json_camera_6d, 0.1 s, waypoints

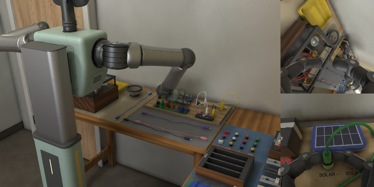R 240 25 1943, 47 18 86, 85 18 -50, 6, tips 0 -13 128, 23 92 138, 0 11 130, -23 91 138. L -371 -235 1953, 69 52 50, 67 -72 -19, 15, tips 0 18 129, 23 -102 129, 0 -15 130, -23 -103 129. Base. Camera 849, -3 -91 -40
{"right": {"position": [0.240, 0.025, 1.943], "rotation": [0.242, -0.968, 0.066, 0.849, 0.178, -0.498], "gripper": 0.006, "thumb": [0.000, -0.013, 0.128], "index": [0.023, 0.092, 0.138], "middle": [0.000, 0.011, 0.130], "ring": [-0.023, 0.091, 0.138]}, "left": {"position": [-0.371, -0.235, 1.953], "rotation": [-0.261, -0.466, 0.846, 0.671, -0.717, -0.188], "gripper": 0.015, "thumb": [0.000, 0.018, 0.129], "index": [0.023, -0.102, 0.129], "middle": [0.000, -0.015, 0.130], "ring": [-0.023, -0.103, 0.129]}, "base": [0.000, 0.000, 0.000]}

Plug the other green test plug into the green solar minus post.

{"right": {"position": [0.239, 0.035, 1.942], "rotation": [0.242, -0.968, 0.074, 0.849, 0.174, -0.500], "gripper": 0.000, "thumb": [0.000, 0.005, 0.114], "index": [0.023, 0.086, 0.142], "middle": [0.000, -0.018, 0.107], "ring": [-0.023, 0.085, 0.142]}, "left": {"position": [-0.370, -0.235, 1.954], "rotation": [-0.261, -0.466, 0.845, 0.672, -0.717, -0.188], "gripper": 0.014, "thumb": [0.000, 0.018, 0.129], "index": [0.023, -0.102, 0.130], "middle": [0.000, -0.015, 0.130], "ring": [-0.023, -0.104, 0.128]}, "base": [0.000, 0.000, 0.000]}
